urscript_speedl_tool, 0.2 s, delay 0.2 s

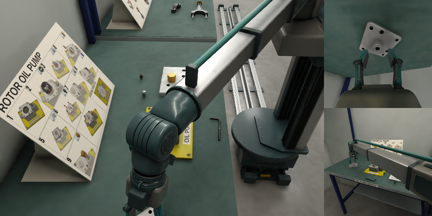R -60 566 255, -13 96 -26, 90 0 -44, 52. Base. Camera 1477, -2 67 74, 100 3 0

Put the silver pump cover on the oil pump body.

speedl(in_tool([0.014, 0.001, 0.047, 0.00, 0.00, 0.00]), a=5)
rq_move(117)
set_base([0.000, 0.000, 0.00])
